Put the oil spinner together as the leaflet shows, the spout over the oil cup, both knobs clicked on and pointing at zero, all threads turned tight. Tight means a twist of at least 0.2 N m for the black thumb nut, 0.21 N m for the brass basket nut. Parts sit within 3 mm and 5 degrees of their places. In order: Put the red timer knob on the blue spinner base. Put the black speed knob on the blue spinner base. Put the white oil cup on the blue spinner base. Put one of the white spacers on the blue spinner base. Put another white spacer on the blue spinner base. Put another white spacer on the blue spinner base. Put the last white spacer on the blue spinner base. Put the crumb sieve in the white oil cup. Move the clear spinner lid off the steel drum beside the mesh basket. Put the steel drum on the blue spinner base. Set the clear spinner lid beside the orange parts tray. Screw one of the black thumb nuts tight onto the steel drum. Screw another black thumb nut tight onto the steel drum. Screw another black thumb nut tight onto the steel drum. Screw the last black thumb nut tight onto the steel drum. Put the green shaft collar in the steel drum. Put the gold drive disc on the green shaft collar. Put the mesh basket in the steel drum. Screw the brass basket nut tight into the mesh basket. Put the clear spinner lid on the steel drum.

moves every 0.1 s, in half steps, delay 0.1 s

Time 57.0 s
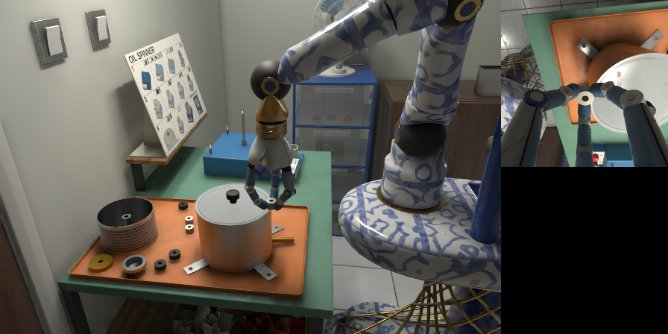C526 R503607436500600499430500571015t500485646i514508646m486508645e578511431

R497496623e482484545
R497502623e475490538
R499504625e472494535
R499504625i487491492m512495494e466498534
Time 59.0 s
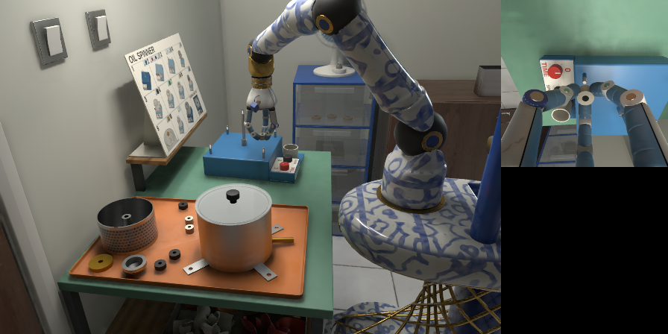C526 R503612533500600500430500571015t500485646i515508646m486509645e539521467

hold
R502512501i485492492m511494495
R503524503
R503532503
R501532503500502500500
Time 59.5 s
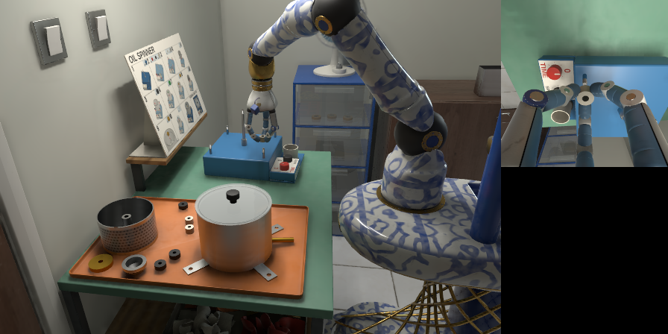C526 R503615534500600500430500571016t500485646i514508646m486509646e538522467

R502530501
R500524500
hold
hold
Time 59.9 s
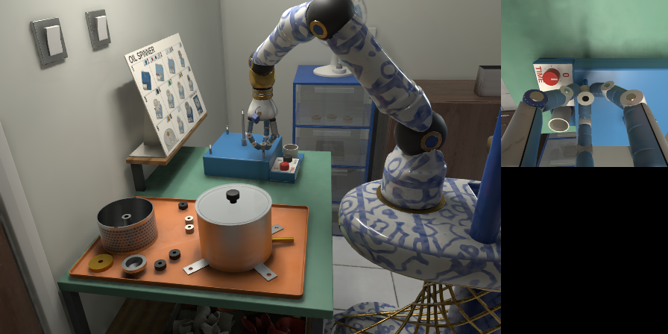C526 R503621534500600500430500572016t500485646i514508646m486509646e536523468

hold
R500500500
R500504500
R500516500
R500528500
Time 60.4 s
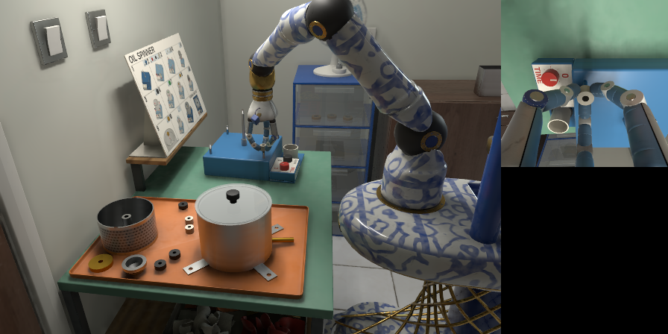C526 R503622534500600500430500572016t500485646i514508646m486509646e535524469

R500532500
R502528501t500507497i489494494m509495496
R500518500t500502499i496498498m503498499
Rt500499500i501500500m499500500
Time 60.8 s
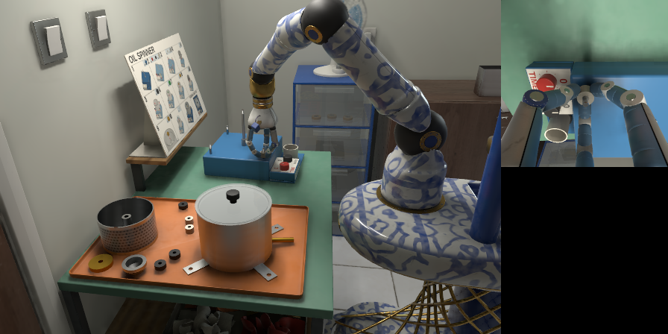C526 R503628534500600500430500572016t500485646i514508646m486509646e533526470

Rt500499500i501501500m499501500
Rt500498500i502501500m499501500
Rt500498500i502501500m498501500
Rt500494500i505503500m496503500
Rt500493500i505503500m495503500
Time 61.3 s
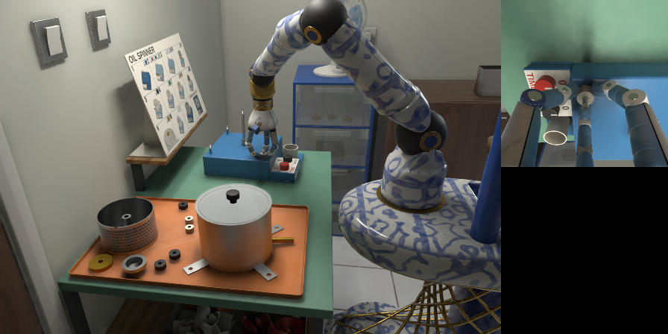C526 R503628534500600500430500572021t500482646i516510646m484510646e533526470

Rt500493500i505503500m494503500
Ri504502501
Rt500497501m496502501
Rt500499500i500499500m501500500
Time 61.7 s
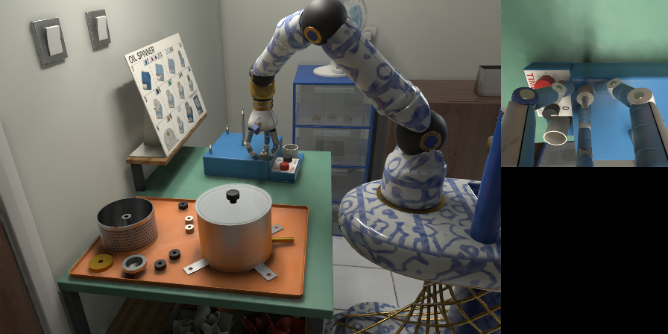C526 R503628534500600500430500572034t500475646i521512646m478513646e533526470

Rt500505499i494496498m507496498
Rt500510496i488493495m512493495
Rm511494495
R500496500t500506498m507496497
